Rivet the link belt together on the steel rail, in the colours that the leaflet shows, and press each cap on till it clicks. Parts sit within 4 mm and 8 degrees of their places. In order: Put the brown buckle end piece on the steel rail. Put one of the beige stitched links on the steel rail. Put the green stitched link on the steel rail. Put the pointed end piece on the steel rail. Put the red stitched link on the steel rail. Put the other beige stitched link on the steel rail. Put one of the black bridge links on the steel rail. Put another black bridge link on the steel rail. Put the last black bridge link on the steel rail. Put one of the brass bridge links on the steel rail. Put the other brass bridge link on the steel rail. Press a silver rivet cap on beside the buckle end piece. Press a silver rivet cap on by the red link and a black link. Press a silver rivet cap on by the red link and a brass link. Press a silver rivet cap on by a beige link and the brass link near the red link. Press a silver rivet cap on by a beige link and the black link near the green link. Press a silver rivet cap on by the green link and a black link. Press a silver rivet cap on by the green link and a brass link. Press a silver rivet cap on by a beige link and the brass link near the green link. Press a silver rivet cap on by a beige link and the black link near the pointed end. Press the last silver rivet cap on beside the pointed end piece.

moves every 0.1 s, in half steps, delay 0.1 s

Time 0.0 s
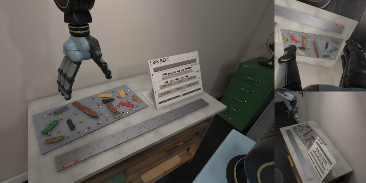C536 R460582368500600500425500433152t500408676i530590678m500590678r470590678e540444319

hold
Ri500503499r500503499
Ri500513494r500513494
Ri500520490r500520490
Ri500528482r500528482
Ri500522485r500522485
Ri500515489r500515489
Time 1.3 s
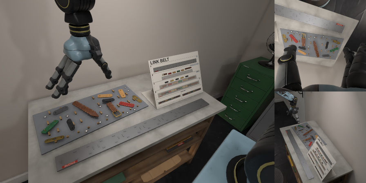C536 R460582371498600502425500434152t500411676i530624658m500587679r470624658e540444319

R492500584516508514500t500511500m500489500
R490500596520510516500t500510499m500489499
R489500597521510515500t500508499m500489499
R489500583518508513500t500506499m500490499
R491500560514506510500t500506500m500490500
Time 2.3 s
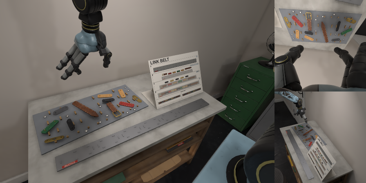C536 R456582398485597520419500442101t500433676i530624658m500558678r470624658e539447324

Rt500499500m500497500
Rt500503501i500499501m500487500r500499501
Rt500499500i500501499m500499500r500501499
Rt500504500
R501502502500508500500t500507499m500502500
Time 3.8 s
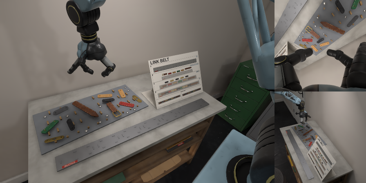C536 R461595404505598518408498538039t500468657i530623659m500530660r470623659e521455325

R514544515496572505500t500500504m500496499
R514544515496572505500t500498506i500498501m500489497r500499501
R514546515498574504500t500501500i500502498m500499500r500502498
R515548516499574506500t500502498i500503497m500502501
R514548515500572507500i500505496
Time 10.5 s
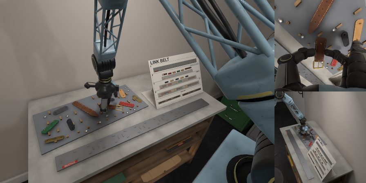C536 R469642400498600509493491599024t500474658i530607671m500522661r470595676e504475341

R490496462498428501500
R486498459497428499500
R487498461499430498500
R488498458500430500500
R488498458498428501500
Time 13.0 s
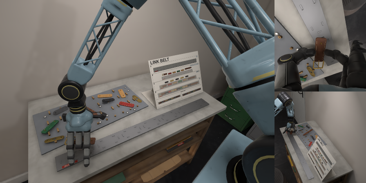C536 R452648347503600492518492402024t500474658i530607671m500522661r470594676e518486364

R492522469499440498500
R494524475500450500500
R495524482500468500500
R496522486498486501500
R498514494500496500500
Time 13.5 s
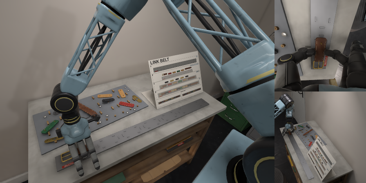C536 R451654341506600493552491415024t500474658i530607671m500522661r470594676e513492366

hold
hold
hold
R500500500498500501500
R502502499
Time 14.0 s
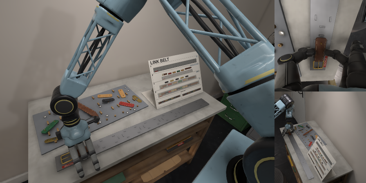C536 R451655341506600493553491416024t500474658i530607671m500522661r470594676e513493366

R503506501498500501500
R503508501498500501500t500504499m500490495
R503508501
R500506500
R500506500
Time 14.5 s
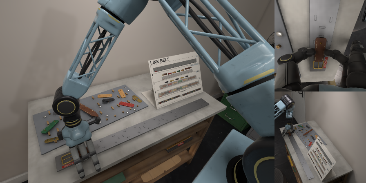C536 R451657341505600492553491416024t500474658i530607671m500521660r470594676e513494367

R500500500
R500502500
hold
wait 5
R500502500500502500500
R500504500
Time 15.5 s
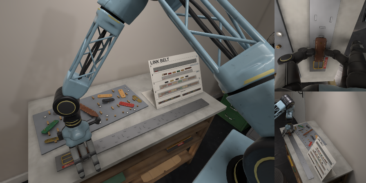C536 R451657341505600493553491416024t500474658i530607671m500522660r470594676e513494367

R500506500
R500500500
hold
hold
hold
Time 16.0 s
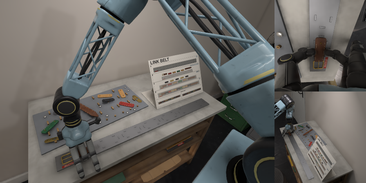C536 R451657341505600493552491415024t500474658i530607671m500521660r470594676e513494367

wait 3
R500500500
R500498500
R500500500
R500504500
hold
R500500500
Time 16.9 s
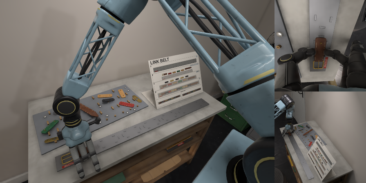C536 R451657341505600493552491415024t500474658i530607671m500521660r470594676e512494367

R500502500
hold
hold
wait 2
R500500500
hold
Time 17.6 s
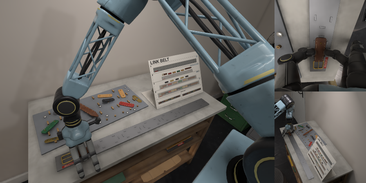C536 R451657341505600493552491415024t500474658i530607671m500521660r470594676e513494367

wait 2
Rt500503499m500492496
Rt500501500i500501500m500497499
Rt500499500m500501500
hold
Rt500498500m500501500
Ri500499501m500502500
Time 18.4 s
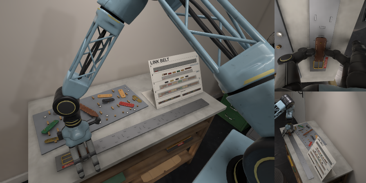C536 R451657341505600493552491415025t500474658i530607670m500522661r470594676e513494367

Rt500496500i500500501m500503500
Rt500493501i500504497m500506500r500509496
Rt500493501i500509493r500519490
Rt500494501i500507495r500523486
Ri500515488r500519487
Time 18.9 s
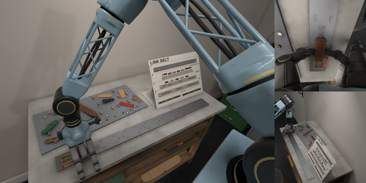C536 R451657341505600493552491415036t500468658i530610669m500528661r470611668e513494367

Rm500500499
Ri500510492r500508493
Ri500505496
Ri500505496
Rt500499501i500505495r500502498
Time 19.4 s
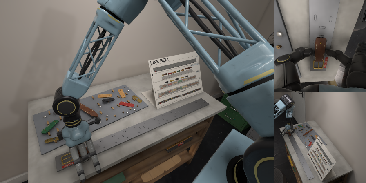C536 R451657341505600493552491415038t500467658i530621660m500528660r470624658e513494367

hold
R500500500t500500501
R502486503i500503497
R503468508500504500500i500503497
R506462517500522500500t500502500i500503497
R508468528500542500500t500503499i500503497
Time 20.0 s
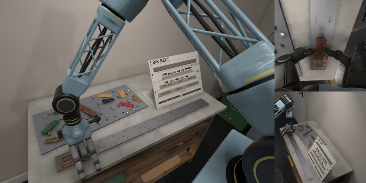C536 R451652342505600493550491414038t500467659i530619662m500528660r470624657e516490366

R511476540500560500500i500503497
R514478548500570500500i500506494
R516480551500574500500t500501500i500507494
R516484554501572502500
R517486556501572502500
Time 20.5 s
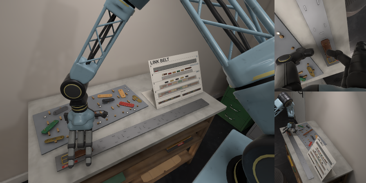C536 R455647353500600491495491400035t500469658i530620661m500528660r470624657e522482364

R518488557500572500500
R516488559500572500500
R516492559500572500500
R517492560502572499500
R519492559502572499500
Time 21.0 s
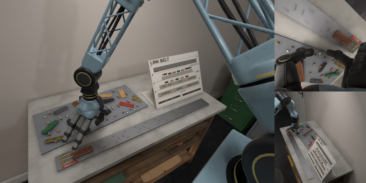C536 R459644368495600493436491424035t500470658i530624658m500528660r470624657e525477361

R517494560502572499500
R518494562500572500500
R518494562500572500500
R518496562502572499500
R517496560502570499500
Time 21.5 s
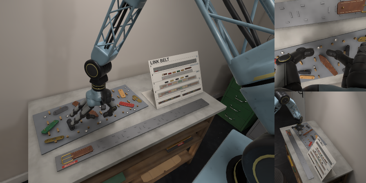C536 R464642384492600497403492479035t500470658i530624658m500528660r470624657e525475358

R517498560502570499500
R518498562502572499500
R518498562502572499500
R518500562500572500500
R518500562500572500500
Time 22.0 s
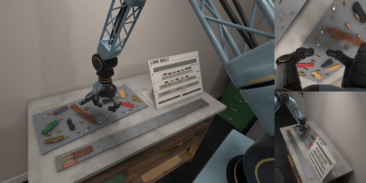C536 R468642400493600503410493542035t500470658i530624658m500528660r470624657e521476357

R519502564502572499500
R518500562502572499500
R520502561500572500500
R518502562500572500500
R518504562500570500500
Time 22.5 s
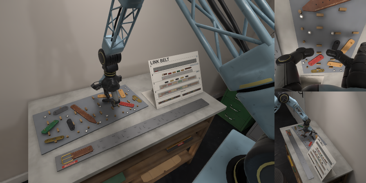C536 R473642415496600505449493586035t500470658i530624658m500528660r470624657e516479356

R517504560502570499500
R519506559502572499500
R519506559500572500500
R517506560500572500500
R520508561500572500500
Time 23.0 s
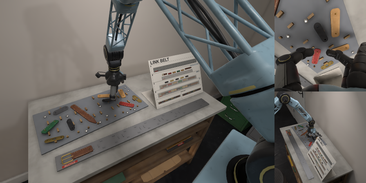C536 R478644432500600506518495598035t500470658i530624658m500528660r470624657e507488358

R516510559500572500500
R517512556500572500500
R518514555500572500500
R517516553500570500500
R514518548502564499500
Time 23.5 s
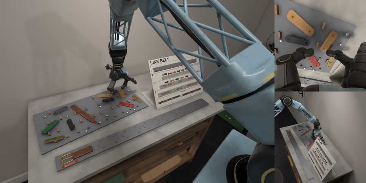C536 R483646445503600503570495572035t500470658i530624658m500528660r470624657e502497361

R511520540502556499500
R509520530500538500500
R507522522501520502500
R504514514
hold
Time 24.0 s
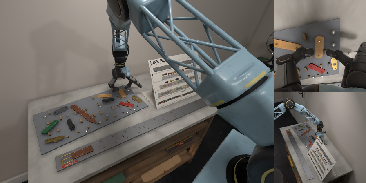C536 R485651455504600502593495536035t500470658i530624658m500528660r470624657e499508365

hold
R502500499500500500500
hold
R500504500
R498506501
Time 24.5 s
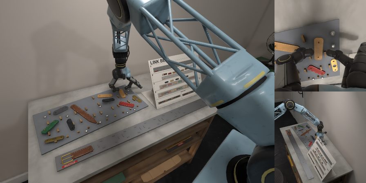C536 R486652455504600502593496536035t500470658i530624658m500528660r470624657e499509366

R498508501
R500510500501500497500
R499510498
R499510498
R500508500
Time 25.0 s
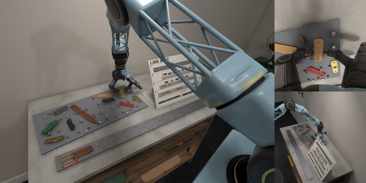C536 R485654455505600502593494536035t500470658i530624658m500528660r470624657e498511366

R500510500
R499510498
R499510498
R500508500
R500508500
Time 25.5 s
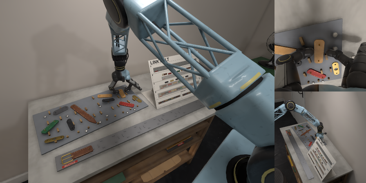C536 R485657455505600502593494536035t500470658i530624658m500528660r470624657e498513367

R500506500
R500500500
hold
hold
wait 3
R502500499m500499500
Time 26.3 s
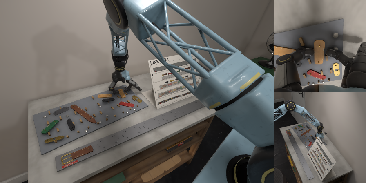C536 R485658455505600502593494536035t500470658i530624658m500528660r470624657e498513367

Rt500504500m500496500
Rm500495500
Rt500505500
Rm500495500
Rt500503500m500495500
Rt500503500
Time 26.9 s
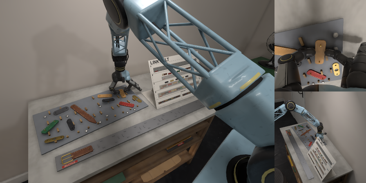C536 R485658455505600502593494536024t500474658i530624658m500522660r470624657e498513367

Rt500499499m500498499
Rt500501498i500498502m500496497r500496504
Rt500503498i500494505m500493496r500493506
Ri500490508r500493506
R500488500t500505498i500491507m500492497r500492506
R500476500i500492506r500492506
R500464500i500492505r500492506
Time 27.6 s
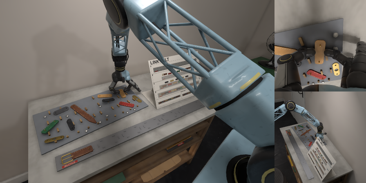C536 R485656455505600502593494536024t500474658i530615665m500521660r470616664e498511366

R500462500i500492505r500492505
R500472500i500492505r500492505
Ri500492505r500492505
Ri500492505r500492505
hold
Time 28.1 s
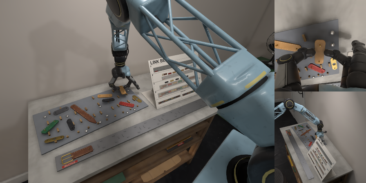C536 R485650455505600502593494536024t500474658i530605672m500521660r470606671e498508365

hold
R502490492500494500500
R504478481500488500500
R509470459500474500500
R512470438500460500500
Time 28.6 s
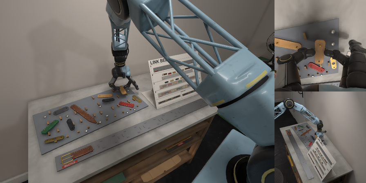C536 R486647453505600503591494541024t500474658i530599675m500521660r470600675e499502362

R518474417500448500500
R521478403500442500500
R523484395500440500500
R522490393499440498500
R522494393499440498500
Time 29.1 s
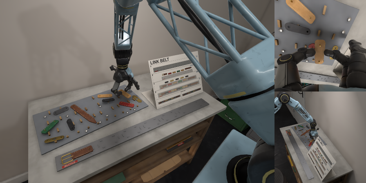C536 R490642430503600506561494579024t500474658i530599675m500521660r470600675e508482353

R524498392499440498500
R523502391497442499500
R523506391497442499500
R522510393497440499500
R524514392499440498500
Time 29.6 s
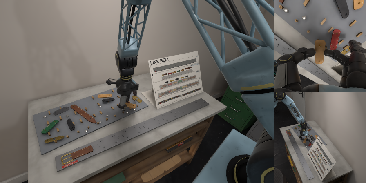C536 R496642402500600507512493599024t500474658i530599675m500521660r470600675e517470347

R522520393499442498500
R521526396497442499500
R519532412498446501500
R516536425498454501500
R509538447497470499500
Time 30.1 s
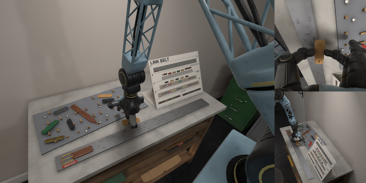C536 R501648378497600506465493593024t500474658i530599675m500521660r470600675e520467346

R506536468497484499500
R503522486
R504508495500498500500
R500500500
hold
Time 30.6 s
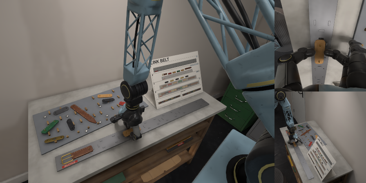C536 R502655370497600505451494587024t500474658i530599675m500521660r470600675e517471349

hold
hold
hold
R500502504
hold
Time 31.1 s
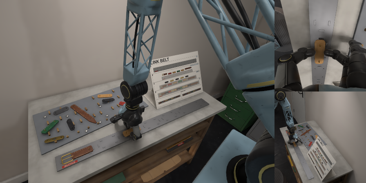C536 R502655371497600505451494587024t500474658i530599675m500521660r470600675e517472349

R502504506502500499500
R500504504
R499508503
R500508500
R500510500
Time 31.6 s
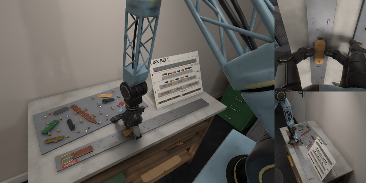C536 R502656372497600506451493587024t500474658i530599675m500521660r470600675e516473350

R500500500
hold
hold
hold
hold
hold
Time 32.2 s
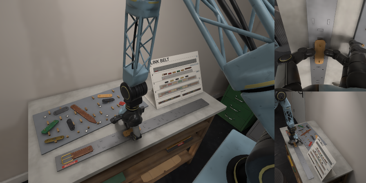C536 R502656371497600506451493587024t500474658i530599675m500521660r470600675e516473350

hold
R500498500
hold
R499500498
R499504498
R500506500
R502506499
R500500500
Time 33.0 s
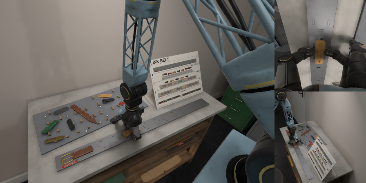C536 R502657371497600506451493587024t500474657i530599675m500521660r470600675e515473350

hold
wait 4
Rt500504499i500501499r500499500
Rt500502500i500500499m500497499
Rt500499500i500500501m500501500r500501500
Rr500501500
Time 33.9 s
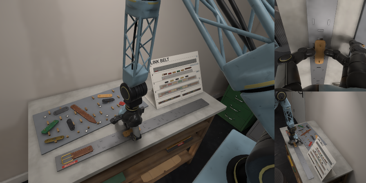C536 R502657371497600506451493587024t500474658i530599675m500521660r470599675e515473350

Ri500499501
R501500502t500498500i500500499m500502500
Rt500497500i500506496m500504500r500503498
Rt500496500i500510494m500506500r500509494
Ri500512493
